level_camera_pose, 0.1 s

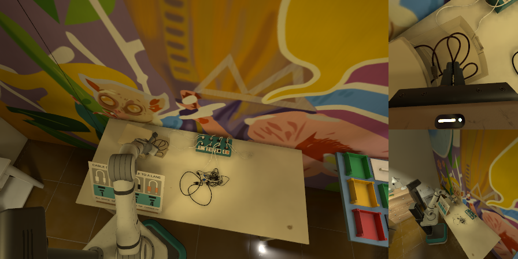R -162 1314 594, 29 88 37, 79 0 -61, 3. Base. Camera 2194, 5 87 49, 100 -6 0
R460828398529588537579500439003 B500500500

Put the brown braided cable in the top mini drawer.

R458830398522590538587500450000
